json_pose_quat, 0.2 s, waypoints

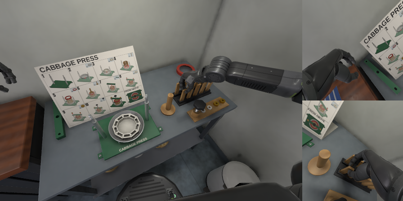R 500 -260 108, 0 1 -100, 96 28 0, 11, tips 15 34 124, 23 60 125, 6 60 125, -10 40 66, -21 40 59. L 491 448 257, 0 0 -100, -100 -7 0, 29, tips 15 -25 124, 23 -69 125, 6 -69 125, -10 -40 66, -21 -39 60. Base. Head -9 49. Camera 89 -12 574, 61 -10 -78, -16 -99 1
{"right": {"position": [0.500, -0.260, 0.108], "rotation": [0.002, -0.601, -0.799, -0.002], "gripper": 0.011, "thumb": [0.015, 0.034, 0.124], "index": [0.023, 0.060, 0.125], "middle": [0.006, 0.060, 0.125], "ring": [-0.010, 0.040, 0.066], "little": [-0.021, 0.040, 0.059]}, "left": {"position": [0.491, 0.448, 0.257], "rotation": [0.000, -0.732, 0.681, 0.001], "gripper": 0.029, "thumb": [0.015, -0.025, 0.124], "index": [0.023, -0.069, 0.125], "middle": [0.006, -0.069, 0.125], "ring": [-0.010, -0.040, 0.066], "little": [-0.021, -0.039, 0.060]}, "base": [0.000, 0.000, 0.000], "head": [-0.159, 0.855]}

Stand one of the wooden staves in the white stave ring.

{"right": {"position": [0.500, -0.259, 0.106], "gripper": 0.004, "thumb": [0.015, 0.038, 0.124], "index": [0.023, 0.056, 0.125], "middle": [0.006, 0.056, 0.125]}}
